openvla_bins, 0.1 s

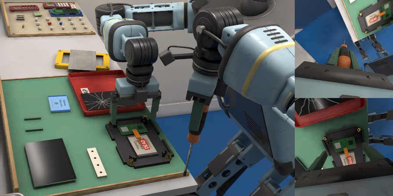R -39 55 1150, -11 84 52, 93 -9 35, 110. L 103 46 841, -12 84 52, 33 -46 82, 29. Base. Camera 708, 13 -85 -52

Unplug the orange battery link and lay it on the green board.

131 132 123 129 126 128 255 128 128 128 128 128 128 0 128 128 128
